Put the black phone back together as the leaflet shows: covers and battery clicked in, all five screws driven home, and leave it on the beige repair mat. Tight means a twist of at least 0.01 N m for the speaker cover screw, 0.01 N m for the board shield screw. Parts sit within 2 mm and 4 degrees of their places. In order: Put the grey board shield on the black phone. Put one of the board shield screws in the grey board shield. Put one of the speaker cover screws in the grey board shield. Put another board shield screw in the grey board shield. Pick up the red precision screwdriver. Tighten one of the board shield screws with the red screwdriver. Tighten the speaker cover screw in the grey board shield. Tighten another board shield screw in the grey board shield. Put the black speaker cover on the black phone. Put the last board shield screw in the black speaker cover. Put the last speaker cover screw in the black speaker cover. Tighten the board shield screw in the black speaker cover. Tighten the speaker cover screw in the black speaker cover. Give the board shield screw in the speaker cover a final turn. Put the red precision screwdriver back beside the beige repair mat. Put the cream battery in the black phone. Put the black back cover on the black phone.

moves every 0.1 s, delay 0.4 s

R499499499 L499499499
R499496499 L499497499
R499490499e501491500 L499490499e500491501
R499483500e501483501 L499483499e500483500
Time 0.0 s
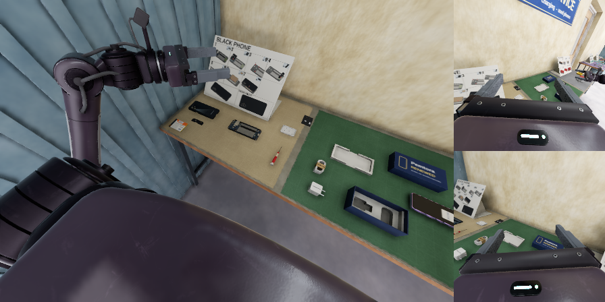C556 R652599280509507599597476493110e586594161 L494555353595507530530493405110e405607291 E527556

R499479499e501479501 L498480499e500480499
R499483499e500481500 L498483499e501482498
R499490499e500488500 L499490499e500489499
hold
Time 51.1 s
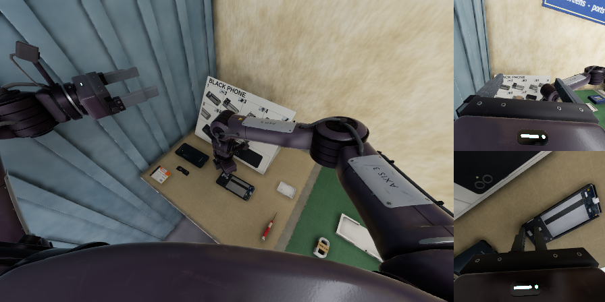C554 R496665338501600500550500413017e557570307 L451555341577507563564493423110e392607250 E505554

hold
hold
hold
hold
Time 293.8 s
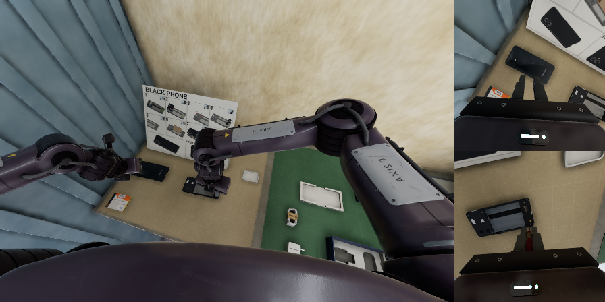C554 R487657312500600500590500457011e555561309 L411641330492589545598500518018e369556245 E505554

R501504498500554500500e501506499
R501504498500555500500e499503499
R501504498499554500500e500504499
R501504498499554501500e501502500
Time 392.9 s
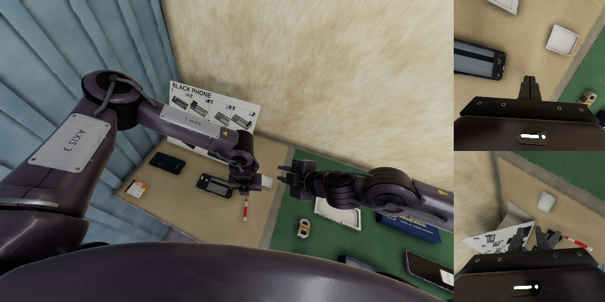C554 R546630321469574559501562422026e629557239 L520659312514599500597486482001e446553318 E505554

R529502496505469472500 L497512500500500500500e501516499
R530501496504469472500 L497507501
R531502495503469473500
R531502494502469475500e498501488 L500500498500500500514
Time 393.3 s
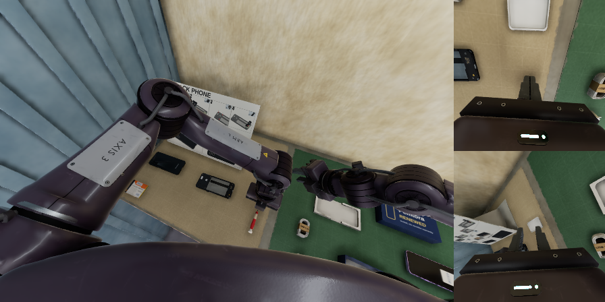C554 R558631320476579556553559440026e629555230 L529664302502600502591499458001e467556314 E505554

R525501495501474480500e499502491 L500499498500500500513
R517500497501482485500e499501496
R509500499500489490500
R504500499500494495500
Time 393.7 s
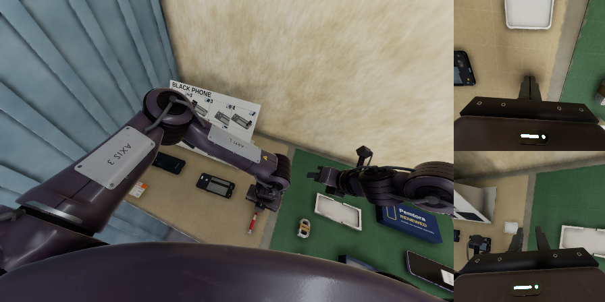C554 R573631318484584552593530480026e629554223 L530668302501600502591500458001e467560313 E505554

hold
hold
hold
hold
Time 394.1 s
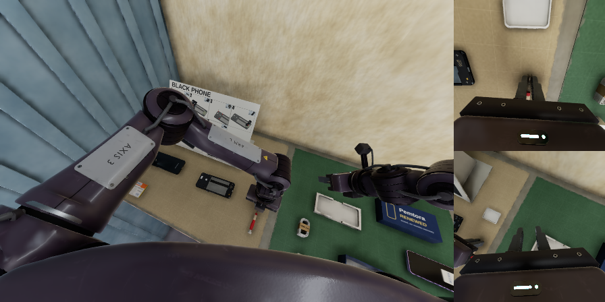C554 R583632317490586550599503514026e628554221 L530668302501600502591500458009e466559314 E505554

hold
R497499499 L498500500
hold
L498499499
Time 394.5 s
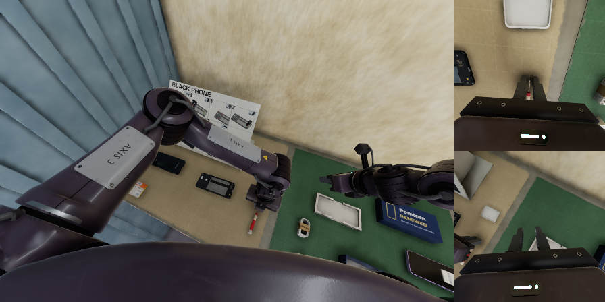C554 R584632317491587549598500518026e628554220 L530668302501600502591500458014e467559313 E505554

hold
hold
L499492499
L496485500501500500540
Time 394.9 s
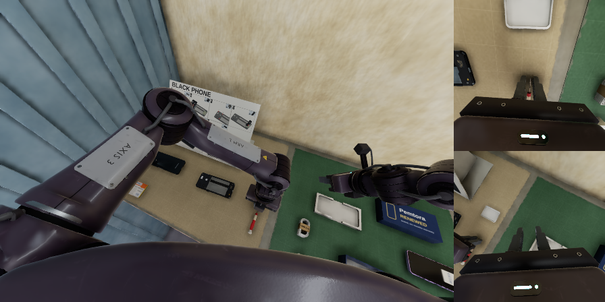C554 R583632317491587549598500518026e628554220 L529668302501600502591500458014e467559313 E505554

L484485502501500499540
L470488504502500499540
L458492507503499499540
L451497507504499499540
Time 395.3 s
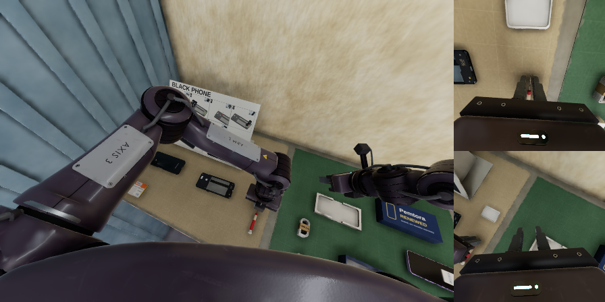C554 R583632317491587549598500518026e628554220 L529665302501600502591500458014e466559314 E505554

L449499508504499498540
L448499508503499498540e453488501
R500499499 L448498508504499499540
L449498507504499499540
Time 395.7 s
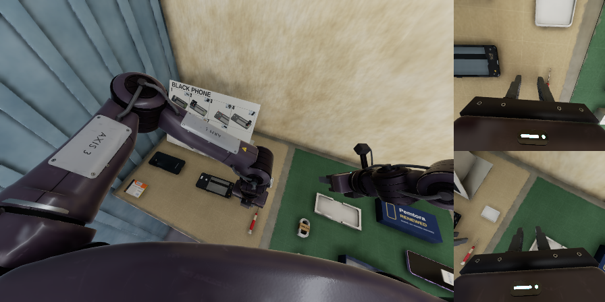C554 R583632317491587549598500518026e628554220 L515661305503600506591500459041e454554317 E505554

L449499507503499499531e443500488
L449499508503499499500e435509480
R498499499 L448499508504499498500e431513472
L448499507504499498500e431514461
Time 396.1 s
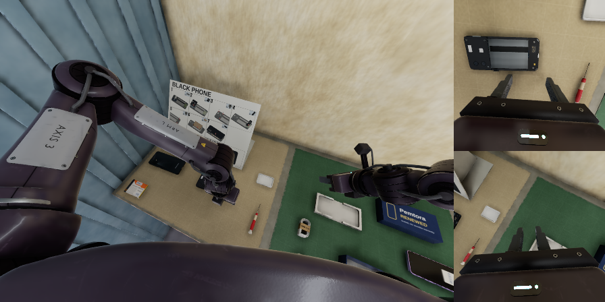C554 R584632317491587549598500518026e628554220 L492660308505599512592500460078e433549317 E505554

L449499507504499499500e435516453
L449499508504499499500e443513445
L448499508504499499500e450508440
L448499508504499499500e461502440
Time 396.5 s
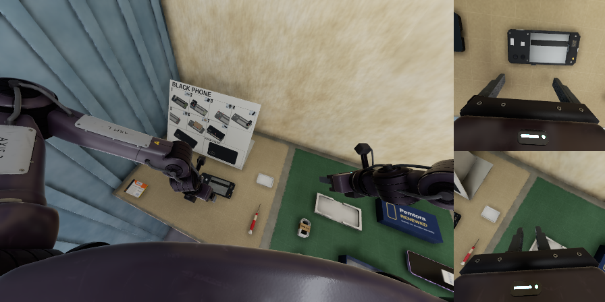C554 R584632317491587549598500518026e629554220 L470660312508598517592500461102e405551308 E505554

L449499508504499498500e470499440
L449499508504499498500e477501440
L448499508504500499500
L449498508504500499500
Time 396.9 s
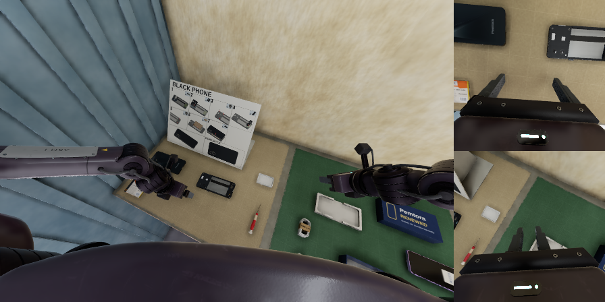C554 R584632317491587549598500518026e629554220 L448660316509597523593500462102e380556283 E505554

L450498508504499498500
L451499507503499498500
L460499506503499499500
L472499504502499499500
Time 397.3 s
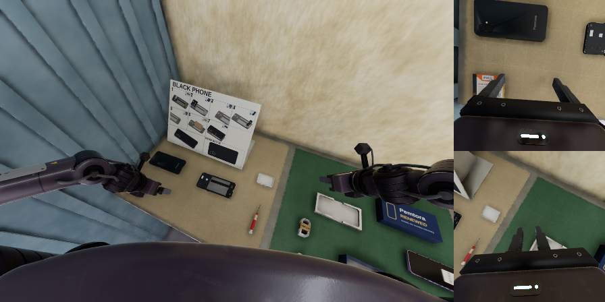C554 R584632317491587549598500518026e629554221 L425659320511595529593500463102e369556257 E505554

L483499503
L492499501501500500500
L497499500
hold
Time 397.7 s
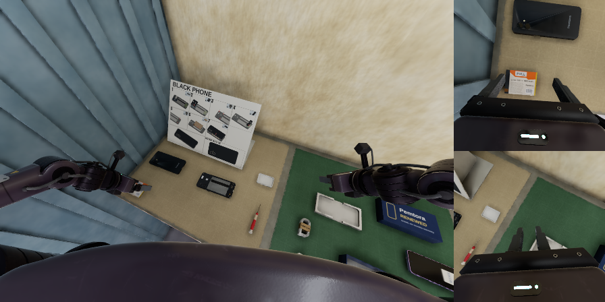C554 R584632317491587549598500518026e629554221 L407659323513593533593500464102e368555242 E505554

hold
hold
hold
hold
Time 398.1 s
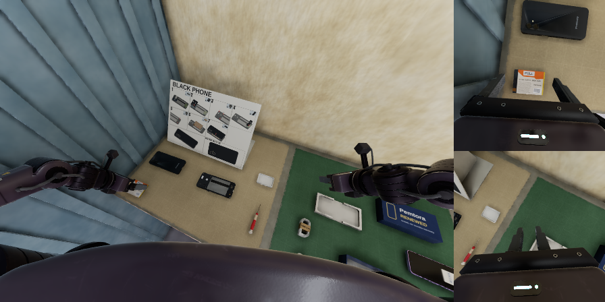C554 R584632317491587549598500518026e629554221 L402659324514593535594499465102e368555240 E505554

L502500499
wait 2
L500499499
hold
L500501499500500500487
L499510497
L499518496501501500500
L499516497
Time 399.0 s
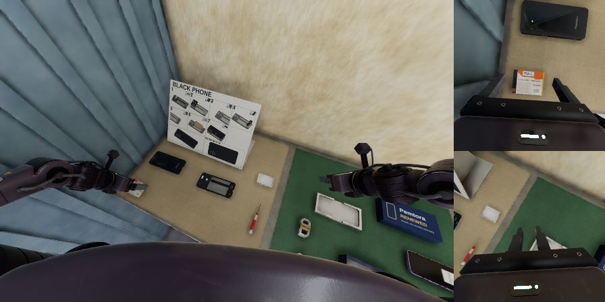C554 R584632317491587549598500518026e629554221 L402659324514593535594499465102e368555240 E505554

L499511498
L500506499
L500503499
L500501499
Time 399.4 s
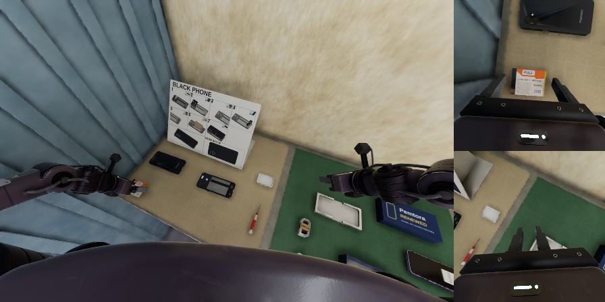C554 R584632317491587549598500518026e629554221 L402664323514593535593500464091e368555242 E505554

hold
hold
L500499499
L500497499499500500486
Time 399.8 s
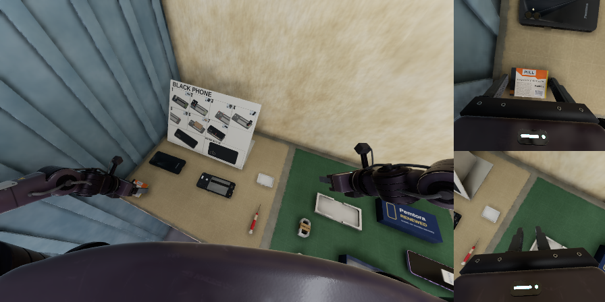C554 R584632317491587549598500518026e629554221 L402667323514593535593500464089e368555244 E505554

hold
L501498499
hold
hold
hold
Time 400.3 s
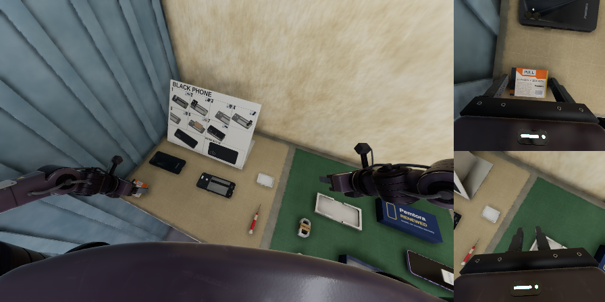C554 R584632317491587549598500518026e629554221 L402666323514593535593500464089e368555244 E505554

L500498499
L500492499501500500494
L502485499
L510483499500500500500
L521484499
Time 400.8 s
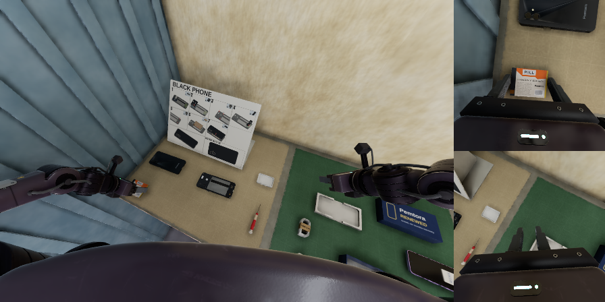C554 R584632317491587549598500518026e629554221 L402666323514593534593499464079e368555244 E505554

L535490500
L546498501
L550501500
L550500500500499500500
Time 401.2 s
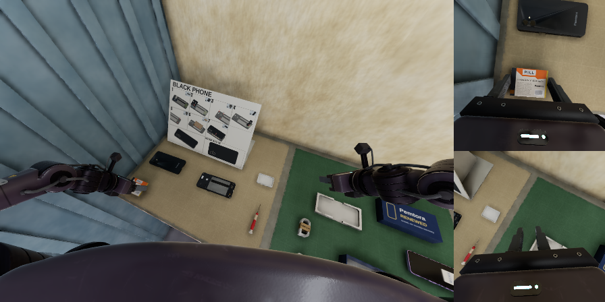C554 R584632317491587549598500518026e629554221 L404661323514593535593500464079e368555241 E505554

L550500499e509503546
L550500499
L549500501
L550502499
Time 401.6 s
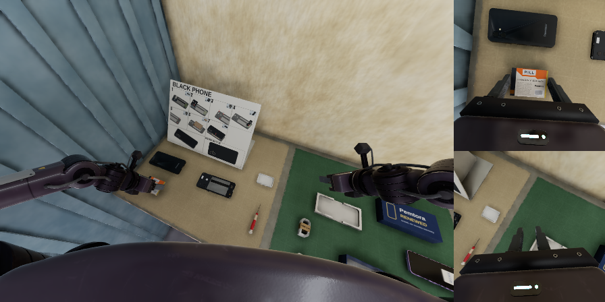C554 R584632317491587549598500518026e629554221 L425659323514593535593500464079e368556251 E505554

L550500500
L550500499
L550500500e542507549
L549500500
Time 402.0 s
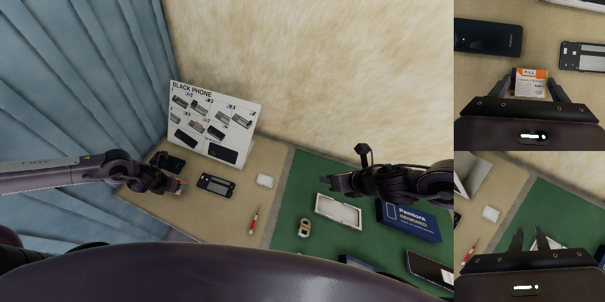C554 R584632317491587549598500518026e629554221 L444660324513593535594500465079e374558272 E505554

L542500500
L534500499500499500500
L524500499
L516500499
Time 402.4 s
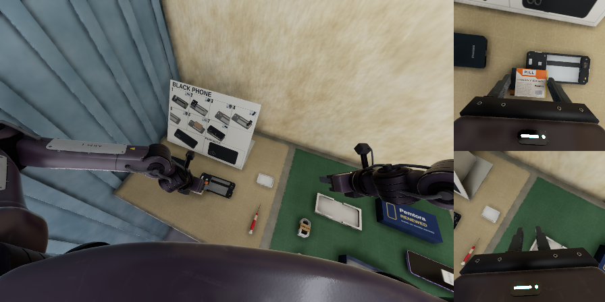C554 R584632317491587549598500518026e629554220 L467661324514593535594499465079e389562295 E505554

L510499499
L506499499
hold
hold
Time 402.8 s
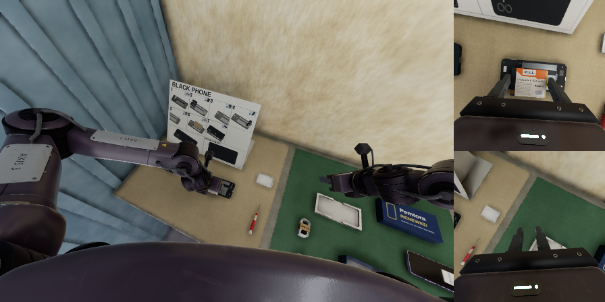C554 R584632317491587549598500518026e628554220 L483661324513593535594500466079e404565306 E505554

hold
hold
hold
hold
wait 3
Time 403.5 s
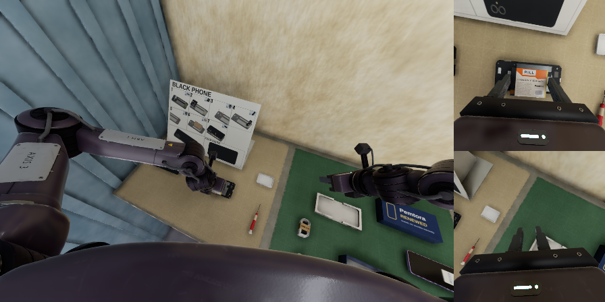C554 R584632317491587549598500518026e628554220 L486661324513593535594500466079e407566308 E505554

L498499499
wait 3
L505504502495500502500
L510508503491500503500
L508508502493500502500
L503505500
L499502499
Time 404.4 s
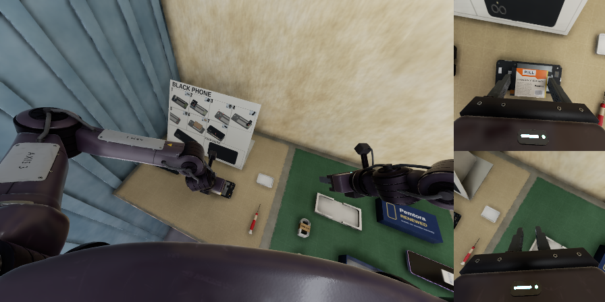C554 R584632317491587549598500518026e629554220 L486661324513593535594500466079e407566308 E505554

L498500500
L499499501
L500499502
L500500501502500500500
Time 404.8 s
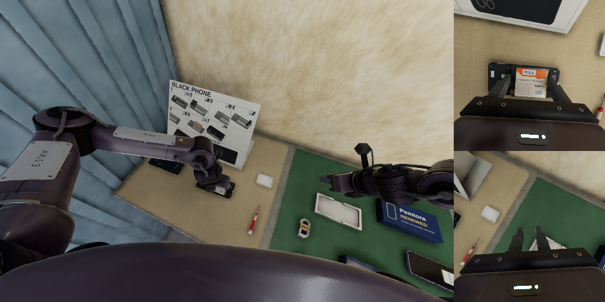C554 R584632317491587549598501518026e628554220 L489664325510596526594499465079e412568310 E505554

L500500499503500499500
L499500498503500499500
L498500499503500499500
L499500499503500499500
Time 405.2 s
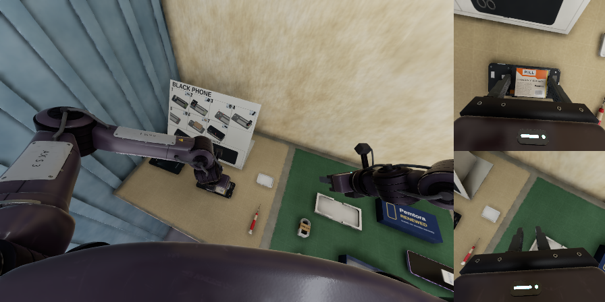C554 R584632317491587549598500518026e629554220 L489664326510596526594499466079e413568310 E505554

L499500499503500499500
L499500499
hold
L499500499
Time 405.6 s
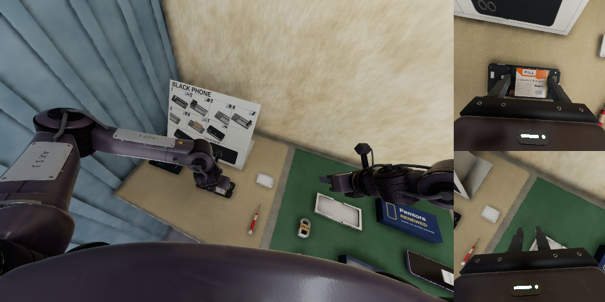C554 R584632317491587549598500518026e628554220 L489665326511595530594500466079e412568310 E505554

L499500499500500500514
L499500499500500500505
hold
hold
hold
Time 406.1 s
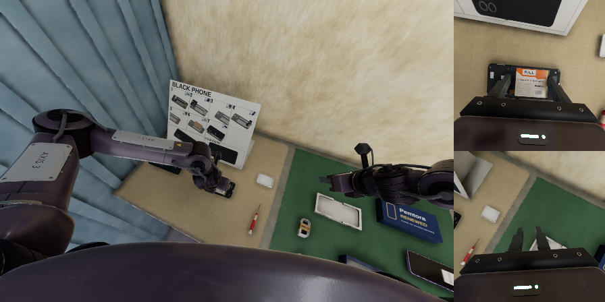C554 R584632317491587549598500518026e628554220 L489665326512594532594500466079e412569309 E505554

hold
hold
hold
L499496499
